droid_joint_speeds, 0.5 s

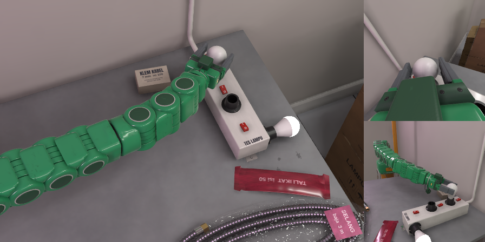R joints 23 33 -15 -1 71 11 -81, 1093 170 905, 75 62 -21, 63 -77 -1, 72. Camera 561 -726 2169, 23 48 -84, 92 -39 3

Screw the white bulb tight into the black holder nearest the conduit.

[-0.09, 0.01, 0.07, -0.02, 0.00, 0.05, 0.01, 0.41]
